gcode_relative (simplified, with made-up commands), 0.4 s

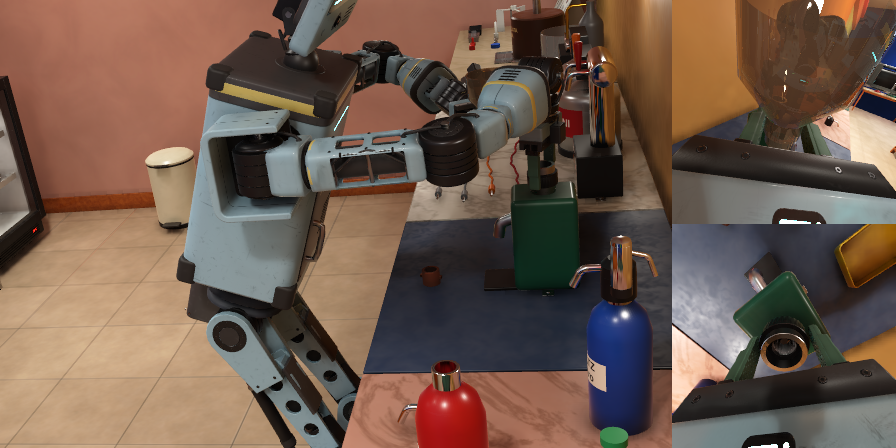R 536 2 230, -2 1 -100, 39 92 0, 67. L 447 162 306, 48 -88 0, -88 -48 2, 44. Base. Camera 514 -1745 889, -21 90 -38, 98 17 -13

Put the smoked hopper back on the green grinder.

T1 G91 G1 X0.5 Y0.0 Z0.3 A0.1 B0.1 C4.2 S26.9
T2 G91 G1 X0.0 Y0.0 Z0.0 A0.0 B0.0 C0.0 S39.2
